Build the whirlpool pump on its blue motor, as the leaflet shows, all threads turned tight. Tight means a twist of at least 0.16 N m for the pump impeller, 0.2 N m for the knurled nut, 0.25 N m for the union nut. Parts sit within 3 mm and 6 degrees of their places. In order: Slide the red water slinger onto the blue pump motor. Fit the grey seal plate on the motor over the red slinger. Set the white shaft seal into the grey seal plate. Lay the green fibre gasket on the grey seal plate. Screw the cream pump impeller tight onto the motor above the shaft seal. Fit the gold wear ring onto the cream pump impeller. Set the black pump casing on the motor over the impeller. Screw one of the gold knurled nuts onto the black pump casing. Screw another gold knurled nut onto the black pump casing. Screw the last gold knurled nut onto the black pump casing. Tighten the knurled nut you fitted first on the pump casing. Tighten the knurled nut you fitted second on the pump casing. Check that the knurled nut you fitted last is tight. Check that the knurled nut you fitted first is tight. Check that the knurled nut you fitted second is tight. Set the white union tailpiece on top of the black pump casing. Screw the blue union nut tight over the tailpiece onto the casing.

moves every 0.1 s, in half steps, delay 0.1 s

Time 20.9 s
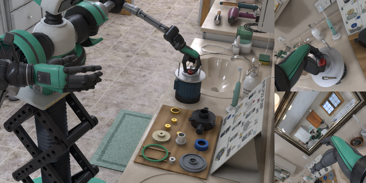C531 R472618490573504568568493427096t515488623i521606624m504606625r487607622l472604602e386694502 L580725689505600499400505495024t513476625i524437626m506436626r490457556l478458551e481652727

L500500500
hold
Lt502491498i499506498m500505498
Lt501497499i500502499m500502499
Lt500501500i500499500m500499500
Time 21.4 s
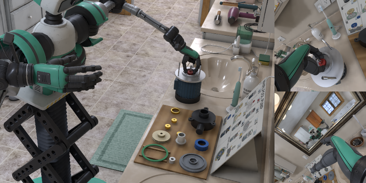C531 R472618490573504568568493427096t515488623i521606624m504606625r487607622l472604602e386694502 L580725690506600499400505495025t514476625i524437626m506436626r490457556l478458551e481652727

Li500498500m500498500
Lt500501500i500498500m500498500
Lt500502500i500498500m500498500
Lt500504500i500494500m500494500r500501502l500501501
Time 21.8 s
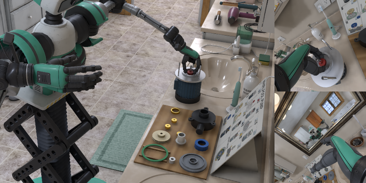C531 R472618490573504568568493427096t515488623i521606624m504606625r487607622l472604602e386694502 L580725689506600499400505495028t514478625i524435626m506434626r490457556l478458551e481652727

Lt501502500i500494500r500503503
Lt501499500r500502506l501502505
Lr500501504l501501503
Lt501498500r500500503l501501505
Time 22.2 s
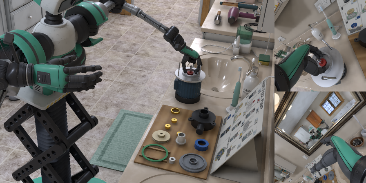C531 R472618490573504568568493427096t515488623i521606624m504606625r487607622l472604602e386694502 L580725689506600499400505495036t514480625i524429626m506429626r490460559l478460553e481652727

Lr500500502l500501504
Lr500500502
Lt500499500r500500502
Lr500500502l501500501
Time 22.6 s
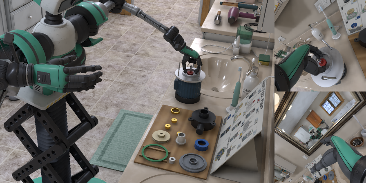C531 R472618490573504568568493427096t515488623i521606624m504606625r487607622l472604602e386694502 L580725689506600499400505495035t515478625i524429626m506428626r490460563l478461558e481652727

L500496500t500502500i500498500m501498500r500500502
L500484500t500505500i500495500m501495500r500500502
L500466500
L500440500
L499422493
